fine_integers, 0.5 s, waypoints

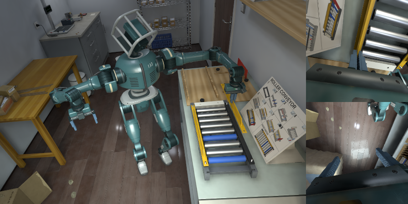R 279 -419 202, 0 0 -100, 0 100 0, 110. L 446 464 138, -1 0 -100, -38 -92 1, 4. Base. Camera 1249 -288 972, -76 22 -61, 37 92 -12
27867,-41944,20189,-4,31413,-8,11000,44568,46358,13826,30754,-6127,-99,356,0,0,0

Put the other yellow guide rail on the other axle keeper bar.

27850,-41976,20169,-1,31417,4,11000,56825,40211,13750,30825,-6129,30,0,11,-9,1
